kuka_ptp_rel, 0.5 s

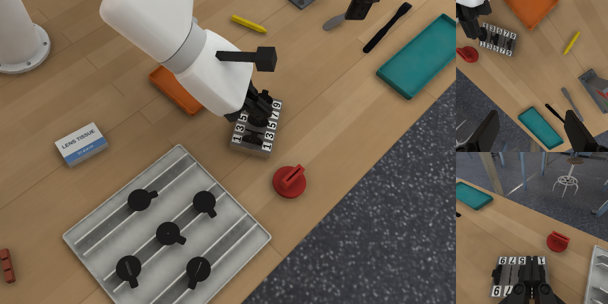R joints 119 51 -83 146 136 44 -103, 482 -71 103, 60 48 -64, 62 -78 0, 1. L joints 33 -7 -6 127 1 59 -96, 445 129 219, 1 -4 -100, -84 54 -3, 89. Camera 712 -358 668, -30 31 -90, 60 79 7

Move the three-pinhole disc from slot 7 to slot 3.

R: PTP_REL {A1 -2.03, A2 1.48, A3 2.91, A4 -0.25, A5 3.01, A6 1.22, A7 -1.36}
R: GRIP(0.0)
